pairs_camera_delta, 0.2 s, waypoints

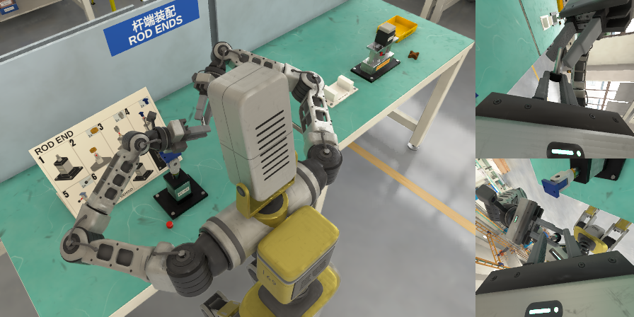R -105 -120 1135, -27 95 -13, 45 25 86, 33. L -98 -79 1119, 81 -19 55, 44 -43 -79, 20. Base. Camera 1100, -2 -65 -76

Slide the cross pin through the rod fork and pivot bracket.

R: position x=+0 y=+0 z=+0 rotation rx=-0.1 ry=+0.0 rz=+0.0 grip=+8 | L: position x=+0 y=+0 z=+0 rotation rx=-0.1 ry=+0.0 rz=-0.1 grip=-20 | base forward=+0 left=+0 turn_left=+0.0
